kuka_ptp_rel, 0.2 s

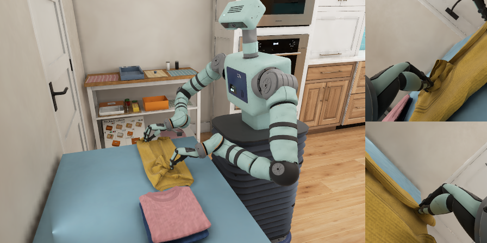R joints 43 44 -69 114 -5 -87 119, 517 -121 31, 62 1 -79, 79 1 62, 0, tips 12 33 106, 17 42 105, 3 40 106. L joints 22 45 -56 126 -16 -80 104, 450 145 32, 61 -3 -79, -79 4 -61, 0, tips 13 -45 103, 19 -42 105, 2 -39 106. Torso joints 218. Base. Camera 633 992 588, -24 -89 -39, -96 27 -2

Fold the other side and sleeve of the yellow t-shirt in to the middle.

R: PTP_REL {A1 -0.01, A2 0.01, A3 0.01, A4 0.05, A5 0.00, A6 -0.04, A7 0.00}
L: PTP_REL {A1 -0.13, A2 0.13, A3 0.33, A4 1.01, A5 0.65, A6 -0.64, A7 -0.52}
L: GRIP(0.4)
